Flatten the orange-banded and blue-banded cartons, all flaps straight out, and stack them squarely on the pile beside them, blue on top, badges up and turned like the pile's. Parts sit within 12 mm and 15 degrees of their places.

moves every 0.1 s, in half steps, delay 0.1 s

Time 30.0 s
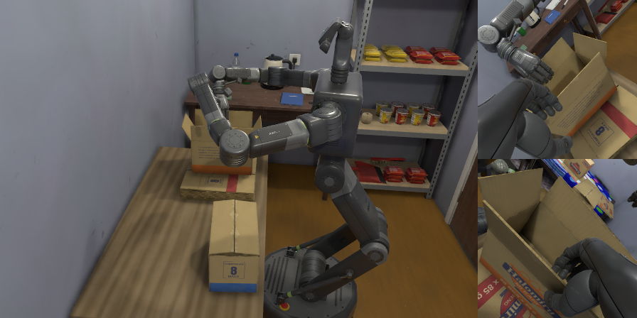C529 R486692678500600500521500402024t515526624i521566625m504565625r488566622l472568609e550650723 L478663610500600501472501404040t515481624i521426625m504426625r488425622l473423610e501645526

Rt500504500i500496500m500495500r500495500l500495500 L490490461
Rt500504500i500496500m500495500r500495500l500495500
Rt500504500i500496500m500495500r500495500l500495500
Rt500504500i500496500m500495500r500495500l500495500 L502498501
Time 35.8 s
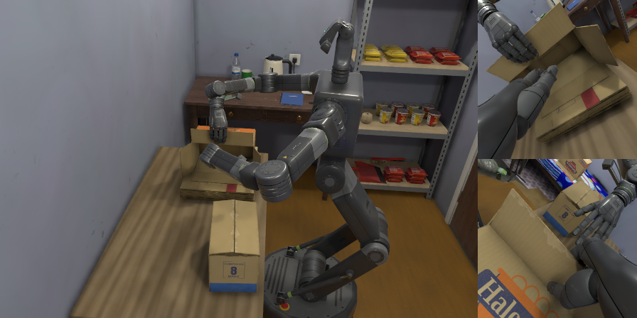C529 R486696637500600500520500402000t516540623i521553625m504548625r488545621l473549609e538653707 L487707581501598519497519402028t555396574i527357597m505350606r483355598l460377585e530650490

Le488464503
Le490466502
Le489466505
Le487466507
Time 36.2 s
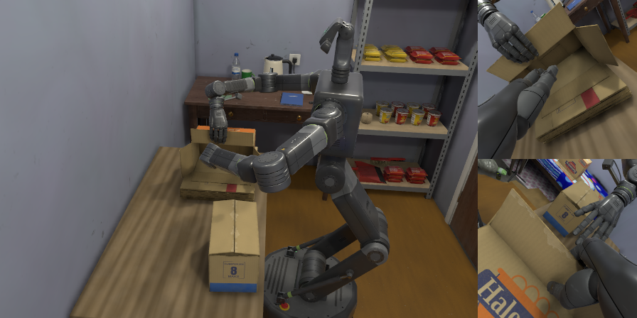C529 R486696637500600500520500402000t516540623i521553625m504548625r488545621l473549609e538653707 L487707581501598519497519402028t555396574i527357597m505350606r483355598l460377585e527643490

Le491464504
Le489462507
Rt500534481m502483489 Le488464509
Le488464509
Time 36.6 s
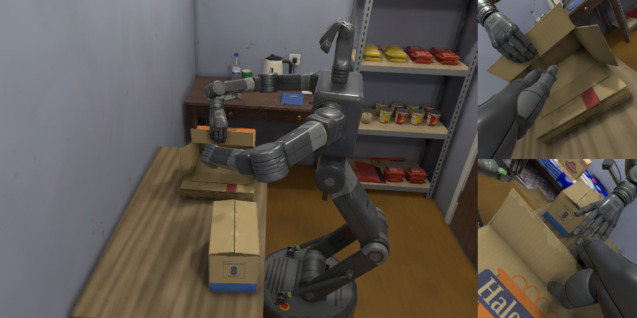C529 R486696637500600500520500402000t516540623i521553625m504548625r488545621l473549609e538653707 L487707581501598519497519402028t555396574i527357597m505350606r483355598l460377585e525636492

Re502506501 Lm500501500e489464513
Lm500497496e487462516
Le486464518
hold
